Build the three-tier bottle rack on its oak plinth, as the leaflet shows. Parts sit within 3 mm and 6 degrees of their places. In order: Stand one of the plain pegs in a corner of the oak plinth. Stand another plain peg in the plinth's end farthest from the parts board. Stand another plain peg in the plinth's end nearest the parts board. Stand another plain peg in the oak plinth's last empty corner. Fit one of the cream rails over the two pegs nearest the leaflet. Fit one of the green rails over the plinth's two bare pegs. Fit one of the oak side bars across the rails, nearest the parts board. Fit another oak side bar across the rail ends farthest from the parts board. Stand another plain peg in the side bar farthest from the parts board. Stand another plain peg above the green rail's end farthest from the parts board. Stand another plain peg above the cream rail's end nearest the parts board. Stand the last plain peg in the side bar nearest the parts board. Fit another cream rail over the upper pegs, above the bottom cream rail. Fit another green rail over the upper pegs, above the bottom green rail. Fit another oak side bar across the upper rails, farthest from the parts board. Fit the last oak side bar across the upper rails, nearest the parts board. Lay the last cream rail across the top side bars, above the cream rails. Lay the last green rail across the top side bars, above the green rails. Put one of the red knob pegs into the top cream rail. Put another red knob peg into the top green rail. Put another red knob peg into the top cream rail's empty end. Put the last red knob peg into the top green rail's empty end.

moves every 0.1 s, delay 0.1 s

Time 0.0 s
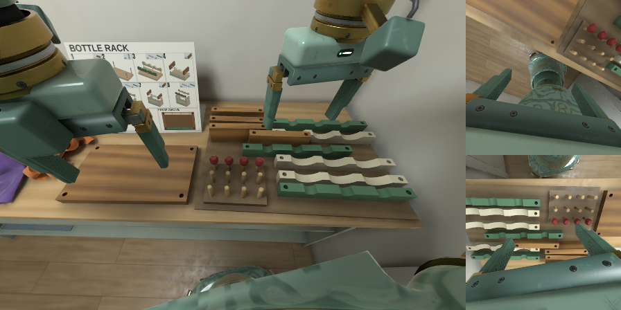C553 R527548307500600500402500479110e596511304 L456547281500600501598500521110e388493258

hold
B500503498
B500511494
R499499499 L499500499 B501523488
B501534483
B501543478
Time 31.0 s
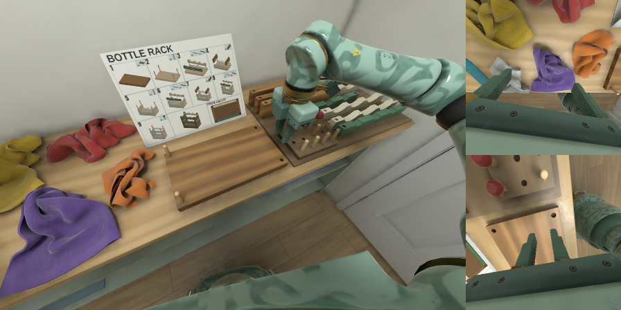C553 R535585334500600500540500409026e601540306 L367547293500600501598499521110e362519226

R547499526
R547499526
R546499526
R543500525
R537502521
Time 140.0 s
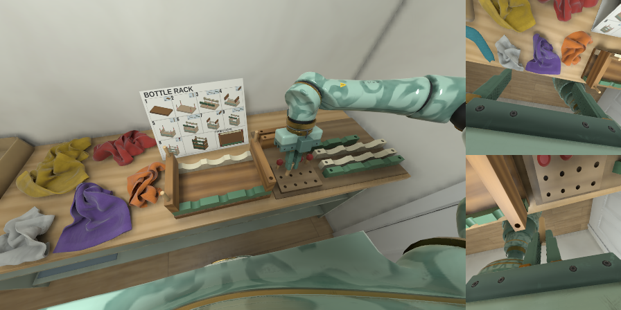C553 R540602316507596472598499521010e603540308 L364547308500600501598500521110e364516239

R476499494
R490508497
R497508499
hold
hold
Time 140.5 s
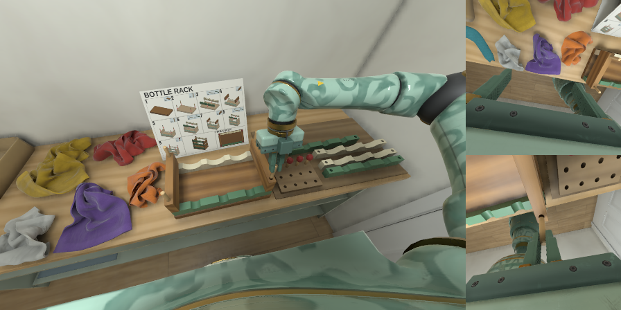C553 R528602314506595471598500521010e594541313 L364547308500600501598500521110e364516239

hold
hold
hold
R501502499
R502505499
R502507499
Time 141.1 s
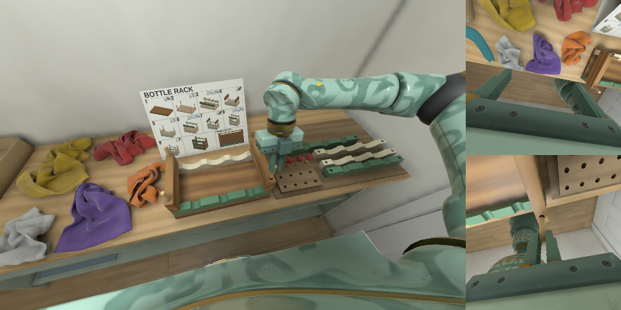C553 R528602314506595471598500521010e595541313 L364547308500600501598500521110e364516239

R501508500
R500510500
R500513500
hold
R501502500
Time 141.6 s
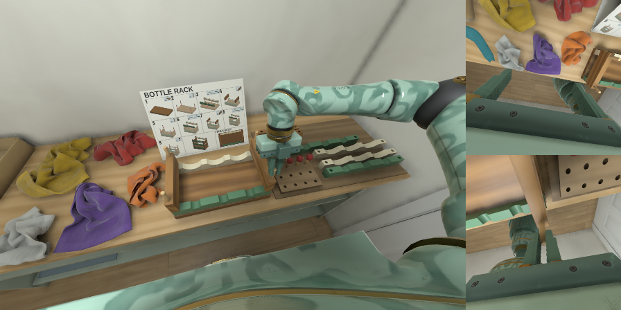C553 R529607314506595471598500521010e595544313 L364547308500600501598500521110e364516239

hold
hold
R500501500500500500516
hold
hold
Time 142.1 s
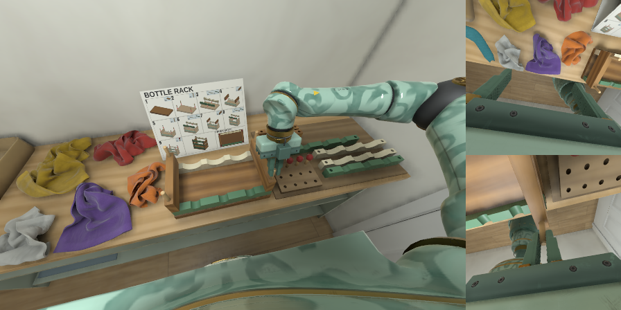C553 R529607314506595471598501521025e595544313 L364547308500600501598500521110e364516239

hold
R500498499
R500492500
R501483500
R501471500
